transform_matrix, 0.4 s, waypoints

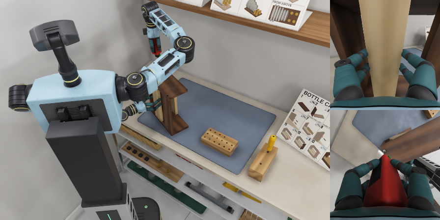R 504 -310 447, 1 -2 -100, -100 -5 -1, 20, tips 20 -18 128, 19 18 129, -19 16 129, -19 -16 129. L 388 -281 189, 47 -88 1, -88 -47 0, 62, tips 19 38 130, 19 -40 131, -19 -40 131, -19 38 131. Base. Camera -820 -357 1291, 71 2 -71, -5 -100 -8
right matrix: 0.054 -0.999 0.007 0.504 -0.998 -0.054 -0.023 -0.310 0.023 -0.006 -1.000 0.447; gripper: 0.020; thumb: 0.020 -0.018 0.128; index: 0.019 0.018 0.129; middle: -0.019 0.016 0.129; ring: -0.019 -0.016 0.129
left matrix: -0.008 -0.880 0.475 0.388 0.009 -0.475 -0.880 -0.281 1.000 -0.003 0.012 0.189; gripper: 0.062; thumb: 0.019 0.038 0.130; index: 0.019 -0.040 0.131; middle: -0.019 -0.040 0.131; ring: -0.019 0.038 0.131
base: 0.000 0.000 0.000

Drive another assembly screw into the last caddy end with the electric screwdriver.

right matrix: -0.542 -0.840 -0.015 0.507 -0.840 0.542 -0.001 -0.312 0.008 0.012 -1.000 0.436; gripper: 0.005; thumb: 0.018 0.014 0.111; index: 0.019 -0.027 0.095; middle: -0.019 -0.028 0.095; ring: -0.019 0.028 0.095
left matrix: -0.007 -0.876 0.481 0.392 0.001 -0.481 -0.876 -0.284 1.000 -0.006 0.005 0.182; gripper: 0.048; thumb: 0.018 0.000 0.117; index: 0.019 0.016 0.103; middle: -0.018 0.016 0.105; ring: -0.018 -0.018 0.104
